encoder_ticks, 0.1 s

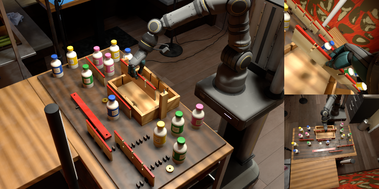R joints 3 6 -37 116 44 37 -69, 435 -197 168, 0 -1 -100, 100 0 0, 2, tips 13 32 104, 20 46 106, 6 46 105. Torso joints 524. Base. Camera 996 613 977, -43 -59 -68, -81 58 0
2079,2113,1632,3363,2554,2473,1260,2,13,32,104,20,46,106,6,46,105,524,0,0,2048

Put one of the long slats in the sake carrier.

2096,2142,1642,3387,2623,2448,1186,0,14,36,103,19,43,105,5,44,105,524,0,0,2048
